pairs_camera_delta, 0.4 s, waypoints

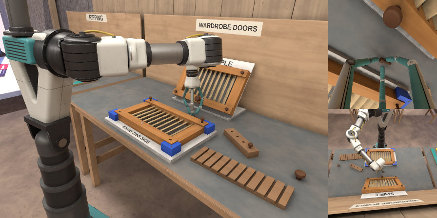R 159 19 1188, 7 93 36, 75 19 -63, 26, tips 0 -20 199, 17 9 200, -17 10 199. Base. Camera 549, 0 -91 -42

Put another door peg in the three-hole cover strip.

position x=+1 y=+15 z=+6 rotation rx=+0.4 ry=+0.0 rz=+0.0 thumb thumb_x=+0 thumb_y=+0 thumb_z=+0 index index_x=+0 index_y=+0 index_z=+0 middle middle_x=+0 middle_y=+0 middle_z=+0 | base forward=+0 left=+0 turn_left=+0.0
